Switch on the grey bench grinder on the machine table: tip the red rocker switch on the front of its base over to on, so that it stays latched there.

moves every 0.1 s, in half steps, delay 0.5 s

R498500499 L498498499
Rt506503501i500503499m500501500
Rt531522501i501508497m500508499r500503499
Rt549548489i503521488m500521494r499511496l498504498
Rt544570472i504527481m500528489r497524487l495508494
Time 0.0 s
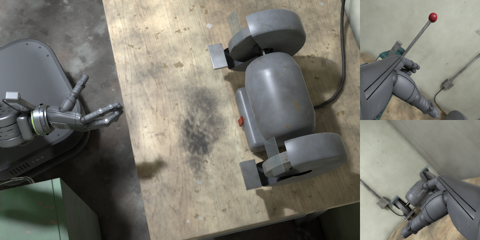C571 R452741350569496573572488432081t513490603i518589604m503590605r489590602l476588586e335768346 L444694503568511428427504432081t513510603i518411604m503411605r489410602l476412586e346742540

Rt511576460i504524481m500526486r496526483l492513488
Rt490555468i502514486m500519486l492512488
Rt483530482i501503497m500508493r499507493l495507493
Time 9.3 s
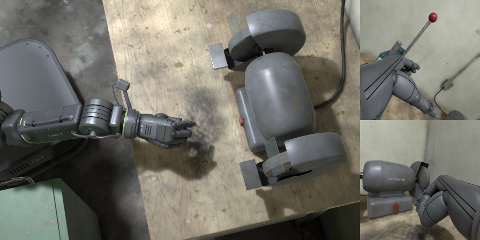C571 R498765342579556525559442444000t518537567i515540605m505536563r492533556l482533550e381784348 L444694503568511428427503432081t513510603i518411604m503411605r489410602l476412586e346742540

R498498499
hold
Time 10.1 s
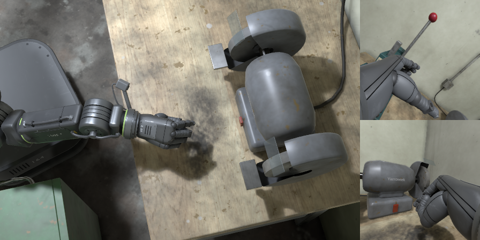C571 R498765342579556525559442444000t518537567i515539604m505536563r492533556l482533550e381784347 L444694503568511428427503432081t513510603i518411604m503411605r489410602l476412586e346742540

hold
hold
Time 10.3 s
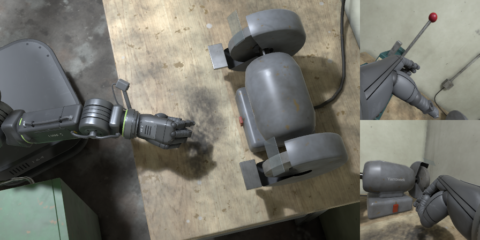C571 R498765342579556525559442444000t518537567i515539604m505536563r492533556l482533550e381784347 L444694503568511428427503432081t513510603i518411604m503411605r489410602l476412586e346742540

hold
hold
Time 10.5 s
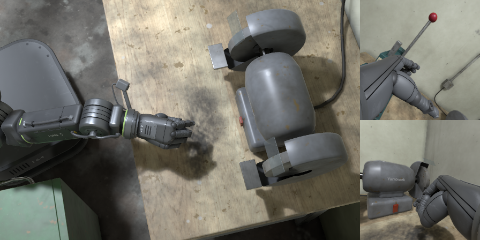C571 R498765342579556525559442444000t518537567i515539604m505536563r492533556l482533550e381784347 L444694503568511428427503432081t513510603i518411604m503411605r489410602l476412586e346742540

hold
hold
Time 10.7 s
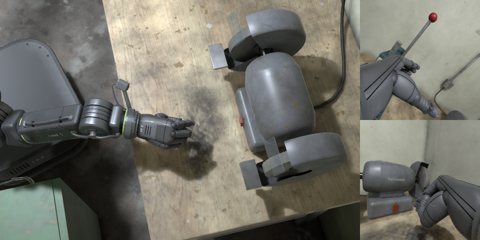C571 R498765342579556525559442444000t518537567i515539604m505536563r492533556l482533550e381784347 L444694503568511428427503432081t513510603i518411604m503411605r489410602l476412586e346742540

hold
hold
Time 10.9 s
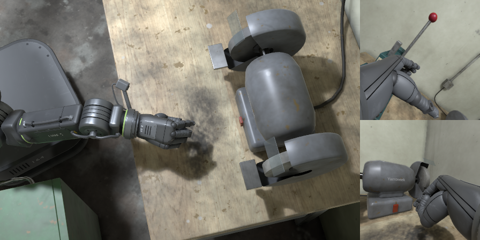C571 R498765342579556525559442444000t518537567i515539604m505536563r492533556l482533550e381784347 L444694503568511428427503432081t513510603i518411604m503411605r489410602l476412586e346742540

hold
hold
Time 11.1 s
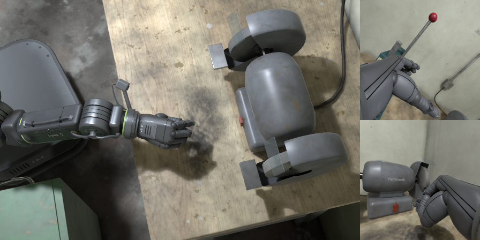C571 R498765342579556525559442444000t518537567i515539604m505536563r492533556l482533550e381784347 L444694503568511428427503432081t513510603i518411604m503411605r489410602l476412586e346742540

hold
hold
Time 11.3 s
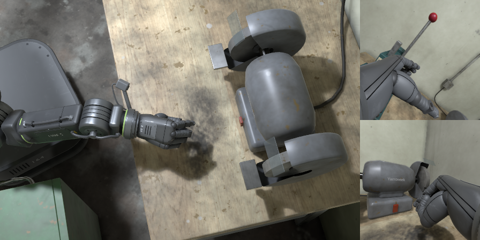C571 R498765342579556525559442444000t518537567i515539604m505536563r492533556l482533550e381784347 L444694503568511428427503432081t513510603i518411604m503411605r489410602l476412586e346742540

hold
hold
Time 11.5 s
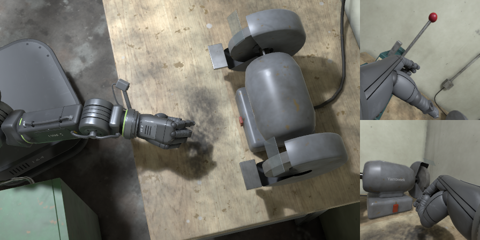C571 R498765342579556525559442444000t518537567i515539604m505536563r492533556l482533550e381784347 L444694503568511428427503432081t513510603i518411604m503411605r489410602l476412586e346742540

hold
hold
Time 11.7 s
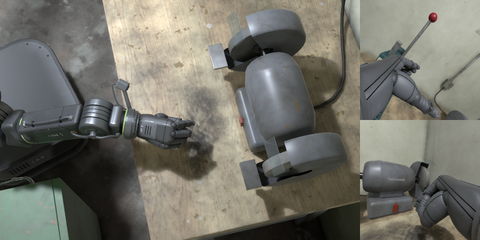C571 R498765342579556525559442444000t518537567i515539604m505536563r492533556l482533550e381784347 L444694503568511428427503432081t513510603i518411604m503411605r489410602l476412586e346742540

hold
hold
